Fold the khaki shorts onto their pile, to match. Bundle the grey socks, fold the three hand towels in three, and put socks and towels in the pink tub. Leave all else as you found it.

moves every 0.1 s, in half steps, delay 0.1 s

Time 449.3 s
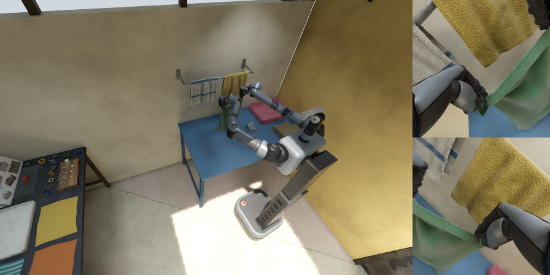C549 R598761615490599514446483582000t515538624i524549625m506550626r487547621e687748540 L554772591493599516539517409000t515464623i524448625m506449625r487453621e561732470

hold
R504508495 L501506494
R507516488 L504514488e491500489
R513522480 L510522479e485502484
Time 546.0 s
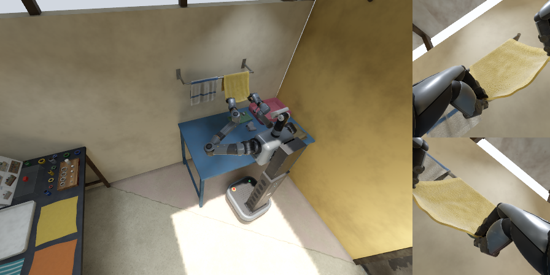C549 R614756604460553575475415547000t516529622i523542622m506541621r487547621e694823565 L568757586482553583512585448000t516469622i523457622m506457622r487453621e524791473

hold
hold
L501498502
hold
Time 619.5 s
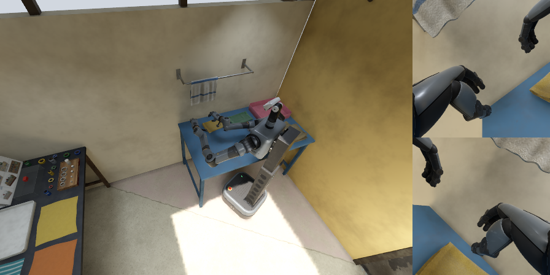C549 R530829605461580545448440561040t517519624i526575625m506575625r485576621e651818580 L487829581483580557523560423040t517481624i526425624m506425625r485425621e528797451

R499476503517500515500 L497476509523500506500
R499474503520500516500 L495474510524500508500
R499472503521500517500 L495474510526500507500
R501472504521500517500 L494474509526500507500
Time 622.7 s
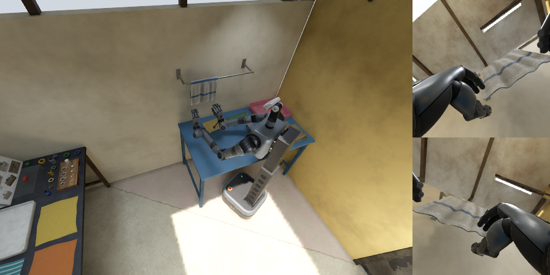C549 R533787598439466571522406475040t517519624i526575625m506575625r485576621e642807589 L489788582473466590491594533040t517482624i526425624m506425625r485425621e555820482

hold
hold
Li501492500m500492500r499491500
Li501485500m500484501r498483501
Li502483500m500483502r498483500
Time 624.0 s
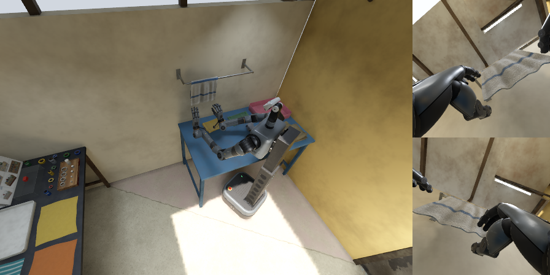C549 R533787598439466571522406474040t517519624i526575625m506575625r485576621e642807589 L489787581473466590491594533084t517482624i530383618m506378621r481382616e554820482

Li501495497r500495498
Ri501508500m500509500r499508500
Ri502516500m500516501r498517501
Ri502517500m500517502r498517500
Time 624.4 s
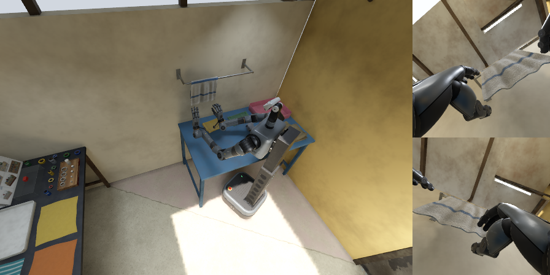C549 R533787598439466571522406474042t517519624i526577625m506577625r485577621e642807589 L489787581473466590491594533091t517482624i531377615m506372619r480376613e554820482

Ri502517498m500517500r498517499
Ri502517497m500518499r498517497
Ri502517496m500518498r498517496
Ri502516495m500518497r498516495
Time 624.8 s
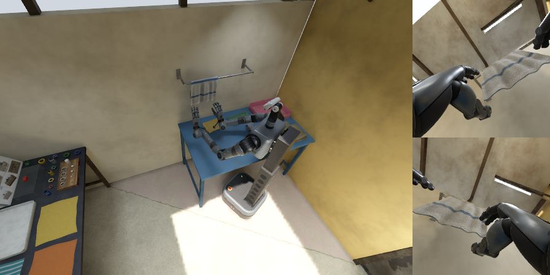C549 R533787598439466571522406474065t517518624i528599623m506599626r483600621e642807589 L489787581473466590491594533091t517482624i531377614m506371619r480376613e554820482

Ri501513495m500517495r499512496
Ri501510496m500515495r499508498
Ri501507497m500511496r499506499
Ri501506497m500507498r500505499
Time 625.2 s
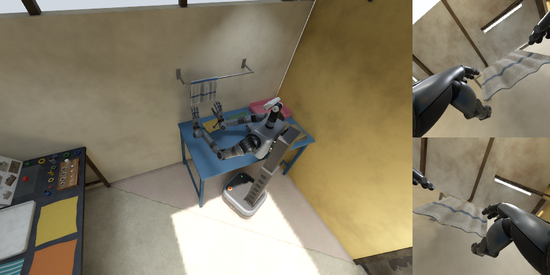C549 R533787598439466571522406474085t517518624i530618618m506622621r481617616e642807589 L489787581473466590491594533091t517482624i531377614m506371619r480376613e554820482

Rr499505498
hold
R501500502 L501500502
R499496513 L498496511
R495492525 L495492522
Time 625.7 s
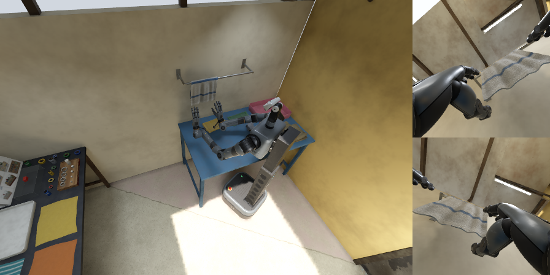C549 R533787598439466571522406474092t517518624i531624614m506629619r480624614e642807589 L489787582473466590491594533091t517482624i531377614m506371619r480376613e554820482

R491484537 L493486533
R491478544 L491480537
R492474539 L493474533
R492470529 L495470525
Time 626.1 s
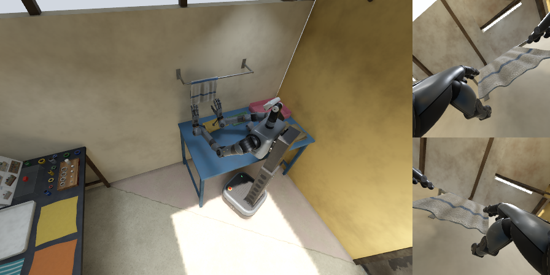C549 R531784606439466571522406474092t517518624i531624614m506629619r480624614e641804591 L487784588473465590491594533091t517482624i531377614m506371619r480376613e552816488

R495462518 L495464515
R498458508 L497458507
R500458500 L500456500
R502456496 L501458494
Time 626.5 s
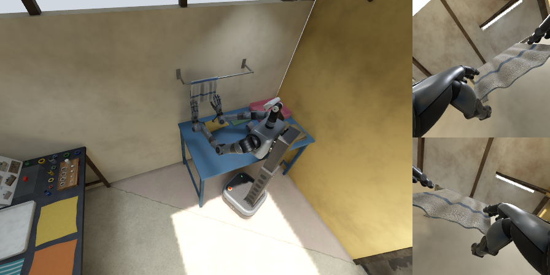C549 R530777610439466571522406474092t517518624i531624614m506629619r480624614e641801594 L486777592473465590491594533091t517482624i531377614m506371619r480376613e550813491

R503464491 L503466491
R504476488 L504476488
R503488491 L503486491
hold
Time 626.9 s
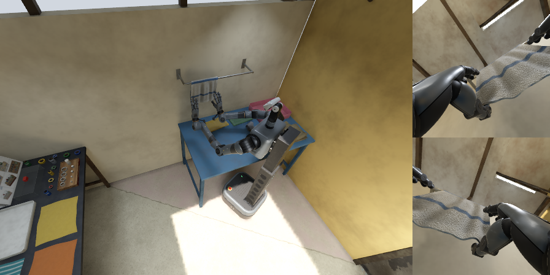C549 R530769609439466571522406474092t517518624i531624614m506629619r480624614e642800595 L487769590473466590491594533091t517482624i531377614m506371619r480376613e551815489

hold
hold
hold
hold
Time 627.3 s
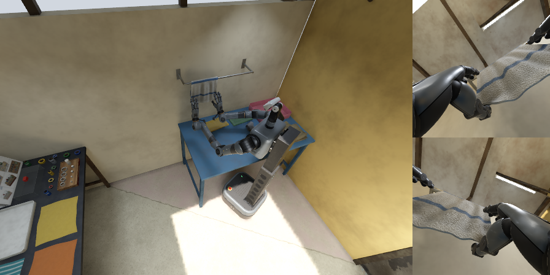C549 R530769609439466571522406474092t517518624i531624614m506629619r480624614e642800595 L487769590473466590491594533091t517482624i531377614m506371619r480376613e551815489

hold
hold
hold
hold
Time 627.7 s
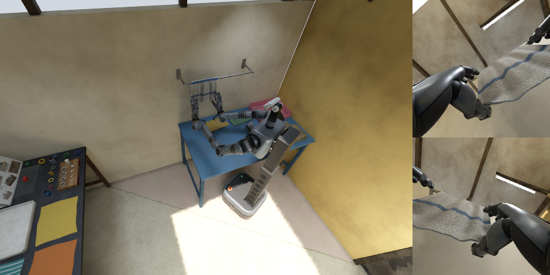C549 R530769608439466571522406474092t517518624i531624614m506629619r480624614e642800595 L487769590473466590491594533091t517482624i531377614m506371619r480376613e551815489

hold
hold
hold
hold
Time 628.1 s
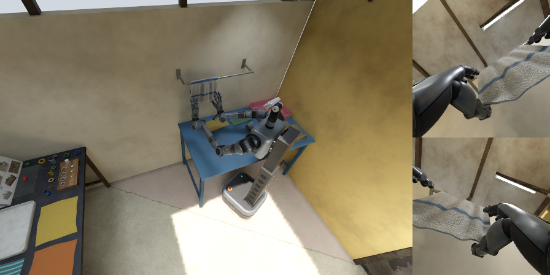C549 R530769608439466571522406474092t517518624i531624614m506629619r480624614e642800595 L487769590473466590491594533091t517482624i531377614m506371619r480376613e551815489

hold
hold
hold
hold
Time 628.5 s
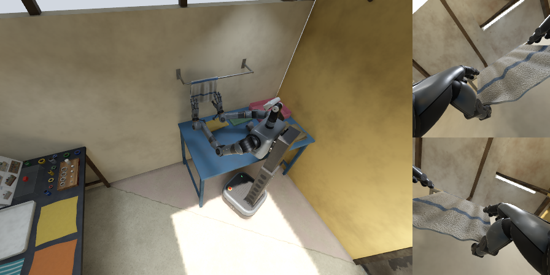C549 R530769608439466571522406474092t517518624i531624614m506629619r480624614e642800595 L487769590473466590491594533091t517482624i531377614m506371619r480376613e551815489

hold
hold
Rt500496500i500498502m500495502r500496503 Lt500505500i500504502m500505502r500505503
Rt500490499i498478510m500473505r502478508 Lt500508500i497528510m500526505r502522508
Rt500490500 Li497527510
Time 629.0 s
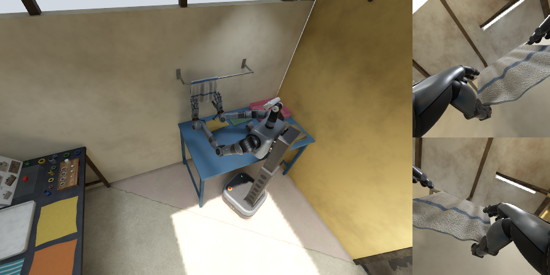C549 R530769608439466571522406474091t516517624i531622616m506626621r481622615e642800595 L487769590473466590491594533090t517484624i531379616m506375620r481379615e551815489

Ri498480507 Lt500505500i498522506m500518503
Ri499489502m500494501r501494500 Lt500504500i499511502m500507501r501507501
Rt500497500i499493501m500494501r500496500 Li499507500m500506500r500505500
Rt500493499i500495500r500496500 Lt500507500i499506500m500505500r500505500
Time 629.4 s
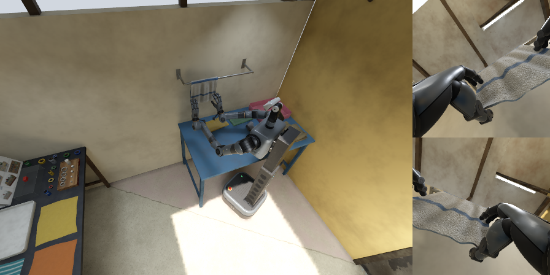C549 R530769608439466571522406474075t516508624i528597625m506602625r483601621e642800595 L487769590473466590491594533071t517491624i528407625m506398625r483399621e551815489

Ri500495500m500496500r500495500 Li500505500m500505500r500505500
Rm500496500r500495500 Li499506500m500505500r500505500
Ri500495500m500496499r500495500 Li499506500m500505500r500505500
Ri500495500m500496500r500495500 Li500505500m500505500r500505500
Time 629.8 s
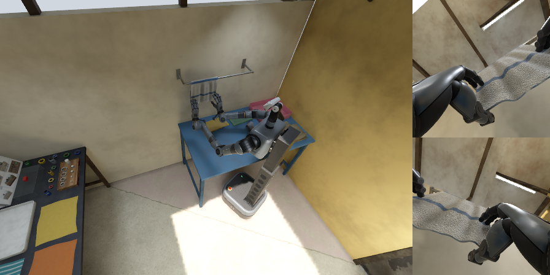C549 R530769608439466571522406474076t516502623i528592625m506596625r483595621e642800595 L487769590473466590491594533070t517497624i527415625m506405624r483405621e551815489

Ri500495500m500495500r500495500 Li500505500m500505500r500505500
Ri500495500m500495500r500495500 Li500505500m500505500r500505500
Ri500495500m500495500r500495500 Li500505500m500505500r500505500
Ri500495500m500495500r500495500 Li500505500m500505500r500505500
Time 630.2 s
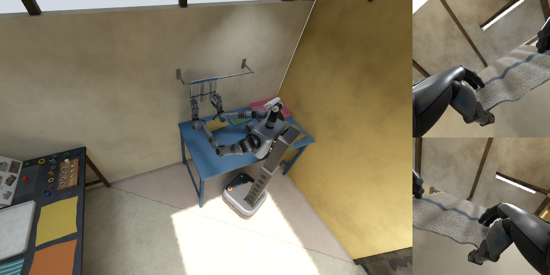C549 R530769608439466571522406474070t516501623i527585625m506590625r484589621e642800595 L487769590473466590491594533064t517497624i526421625m506411624r484411621e551815489

Ri500495500m500495500r500495500 Li500505500m500505500r500505500
Ri500495500m500495500r500495500 Li500505500m500505500r500505500
Ri500495500m500495500r500495500 Li500505500m500505500r500505500
Ri500495500m500495500r500495500 Li500505500m500505500r500505500
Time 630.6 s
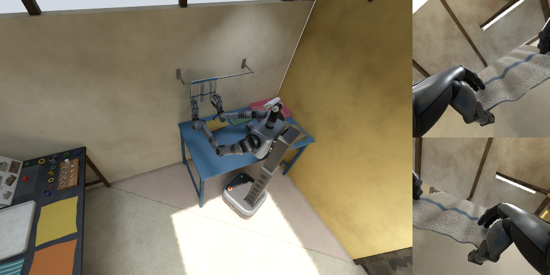C549 R530769608439466571522406474064t516501623i526579625m506584625r484583621e642800595 L487769590473466590491594533058t517497624i526427625m506417624r484417621e551815489

Ri500495500m500495500r500495500 Li500505500m500505500r500505500
Ri500495500m500495500r500495500 Li500505500m500505500r500505500
Ri500495500m500495500r500495500 Li500505500m500505500r500505500
Ri500495500m500495500r500495500 Li500505500m500505500r500505500
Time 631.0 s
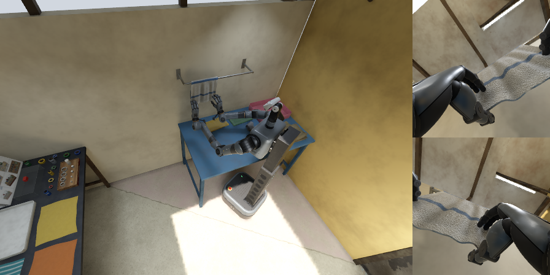C549 R530769608439466571522406474058t516501623i526573625m506578625r485577621e642800595 L487769590473466590491594533052t517497624i525433625m506424624r485424621e551815489

Ri500495500m500495500r500495500 Li500505500m500505500r500505500
Ri500495500m500495500r500495500 Li500505500m500505500r500505500
Ri499495500m500495500r500495500 Li500505500m500505500r500505500
Ri499495500m500495500r500495500 Li500505500m500505500r500505500
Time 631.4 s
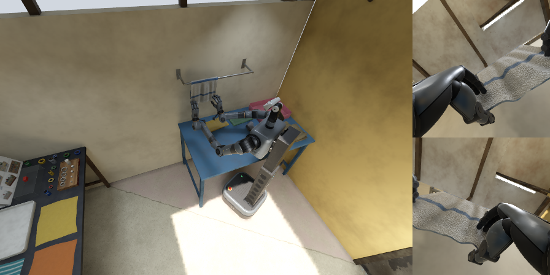C549 R530769608439466571522406474051t516501623i525567625m506571625r485571621e642800595 L487769590473466590491594533046t517497624i525439625m506430624r485430621e551815489

Ri499495500m500495500r500495500 Li500505500m500505500r500505500
Ri499494500m500495500r500495500 Li499505500m500505500r500505500
Ri499494500m500495500r500495500 Li499506500m500505500r500505500
Ri499494500m500495500r500495500 Li499506500m500505500r500505500
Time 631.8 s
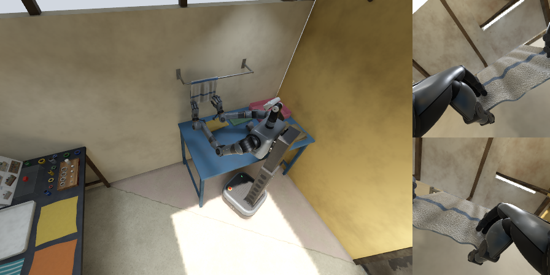C549 R530769608439466571522406474045t516501623i525560625m506565625r486565621e642800595 L487769590473466590491594533040t517497624i524445625m506436625r486436621e551815489

Ri499494500m500495500r500495500 Li499506499m500505500r500505500
Ri499494500m500495500r500495500 Li500505499m500505500r500505500
Ri499493500m500494500r500495500 Lm500505500r500505500
Ri499493499m500494500r500495500 Lm500505500r500505500
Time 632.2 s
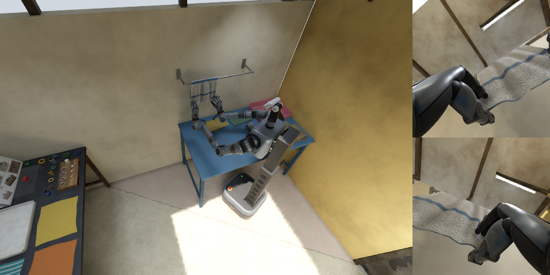C549 R530769608439466571522406474039t516501623i524553625m506559625r486559621e642800595 L487769590473466590491594533034t517497624i524451624m506442625r486442621e551815489

Rm500494500r500495500 Lm500505500r500505500
Rm500494500r500494500 Lm500505500r500505500
Rm500494500r500494500 Lm500505500r500506500
Rt501504501i500502501m500499500r501494500 Lm500505500r500505500
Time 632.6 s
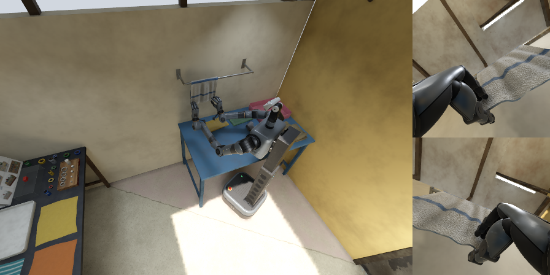C549 R530769608439466571522406474032t516501623i524547624m506552625r487552621e642800595 L487769590473466590491594533030t517497624i523454624m506448625r487448621e551815489

Rt501515501i500496499m500498498 Lt500485499i500504498m500502498
Rt500505501i500499500m500497500 Lt502466496i499513494m500508496
Rt500507500m500497500 Lt503452488i499519489m500512493
Rt500508499 Lt504460486i499514491m500512494
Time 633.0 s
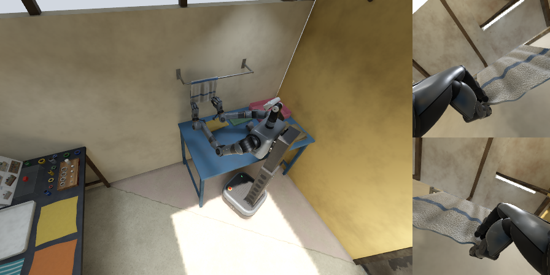C549 R530769608439466571522406474021t517510624i523546624m506548625r487547621e642800595 L487769590473466590491594533002t518478623i523462620m506455622r487452621e551815489

Rt500514499 Lt503465487m500507497
Rt500515500 Lm500503499
Rt500512500 Lt504466486
Rt500510500
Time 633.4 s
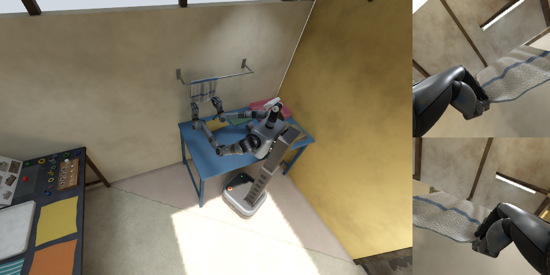C549 R530769608439466571522406474006t517524624i523546623m506547625r487547621e642800595 L487769590473466590491594533000t517473622i523459621m506460620r487452621e551815489

Rt500509500
Rt500508500
Rt500509500 Lt504466485
Rt501510498i500497499m500497499 Lm500504497
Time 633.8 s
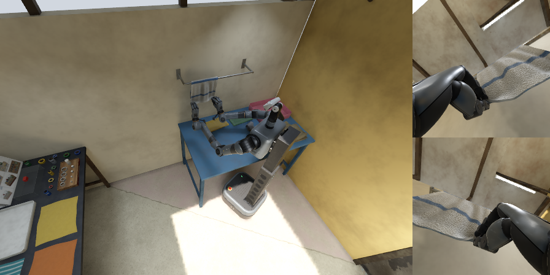C549 R530769608439466571522406474001t517531625i524548624m506548625r487547621e642800595 L487769590473466590491594533000t517473622i523458621m506460621r487452621e551815489

Rt503526491i499488495m500492496
Rt505539481i498480490m500488493
Rt506544477i498477488m500486492
Lt504467486
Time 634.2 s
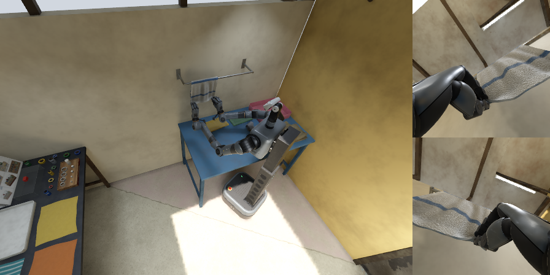C549 R530769608439466571522406474000t517533625i523546623m506549625r487547621e642800595 L487769590473466590491594533000t517472622i523458622m506460620r487452621e551815489

hold
hold
hold
hold
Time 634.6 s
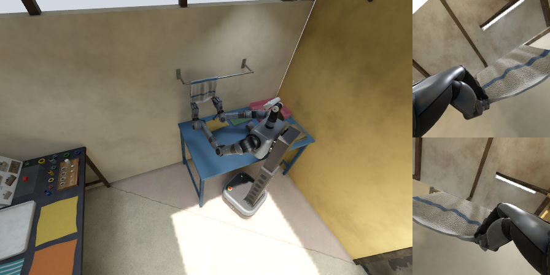C549 R530769608439466571522406474000t515536624i523542622m506548625r487547621e642800595 L487769590473466590491594533000t517472622i523458622m506460620r487452621e551815489

hold
hold
hold
hold
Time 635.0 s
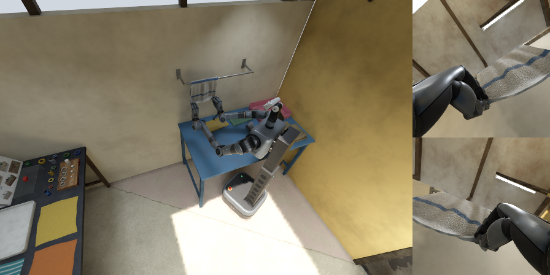C549 R530769608439466571522406474000t515536624i523542622m506548625r487547621e642800595 L487769590473466590491594533000t517472622i523458622m506460620r487452621e551815489

hold
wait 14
R503496493495500496500 L502496492494500499500e494506480
R506490487490500492500 L504492483486500497500
R508484476484500487500 L506484470480500494500
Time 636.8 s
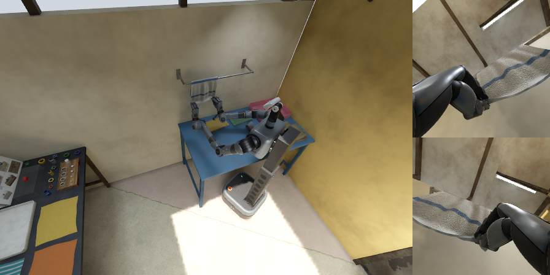C549 R530769608438468572521405476000t515536624i523542622m506548625r487547621e643800595 L487769590473467590491594532000t517472622i523458622m506460620r487452621e550815487

R509482470479500483500 L509478463474500493500
R510478467478500481500e516514495 L510476460473500491500
R510478467478500481500e510514493 L508476461473500491500
R510478467476500482500e504516488 L508476461471500492500
